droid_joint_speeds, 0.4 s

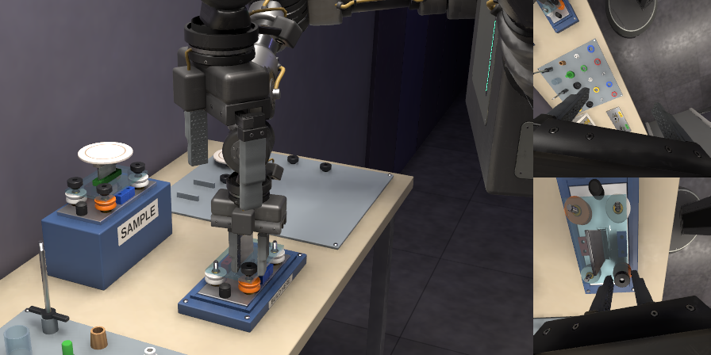R joints 85 0 -113 91 -67 -5 96, 457 -20 73, 0 0 -100, -100 9 0, 32. L joints 147 47 -133 123 -73 31 -166, 420 360 400, 0 0 -100, -61 79 0, 110. Torso joints 897. Camera 267 1093 728, 13 -90 -41, -99 -15 1

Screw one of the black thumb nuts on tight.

[0.19, -0.09, -0.35, 0.06, 0.37, 0.15, -2.11, 0.71, -0.02, 0.00, 0.00, 0.01, 0.01, -0.02, 0.01, 0.00, 0.009]
